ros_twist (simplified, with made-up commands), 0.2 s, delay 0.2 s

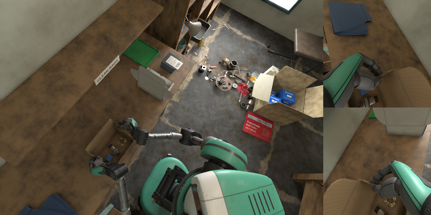R 557 -105 979, 67 43 -61, 19 -89 -42, 0, tips 15 39 124, 25 52 126, 10 56 126, -10 43 56, -22 42 51. L 556 101 979, 67 -42 -61, -19 -89 41, 1, tips 16 -42 123, 23 -56 124, 8 -61 128, -10 -43 56, -22 -42 51. Base. Camera 314 63 1965, 10 -38 -92, -84 -52 13

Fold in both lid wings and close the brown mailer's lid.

right_twist: {linear: {x: -0.014, y: 0.002, z: -0.011}, angular: {x: -0.03, y: -0.07, z: 0.03}}
right_gripper: {position: 0.000}
right_thumb: {thumb_x: 0.010, thumb_y: 0.029, thumb_z: -0.020}
right_index: {index_x: -0.005, index_y: -0.014, index_z: -0.007}
right_middle: {middle_x: 0.000, middle_y: -0.018, middle_z: -0.012}
right_ring: {ring_x: 0.000, ring_y: 0.000, ring_z: 0.000}
right_little: {little_x: 0.000, little_y: 0.000, little_z: 0.000}
left_twist: {linear: {x: -0.021, y: 0.004, z: -0.015}, angular: {x: 0.02, y: -0.06, z: 0.01}}
left_gripper: {position: 0.001}
left_thumb: {thumb_x: 0.003, thumb_y: -0.027, thumb_z: -0.019}
left_index: {index_x: -0.005, index_y: 0.015, index_z: -0.005}
left_middle: {middle_x: -0.005, middle_y: 0.021, middle_z: -0.020}
left_ring: {ring_x: 0.000, ring_y: 0.000, ring_z: 0.000}
left_little: {little_x: 0.000, little_y: 0.000, little_z: 0.000}
cmd_vel: {linear: {x: 0.000, y: 0.000}, angular: {z: 0.00}}
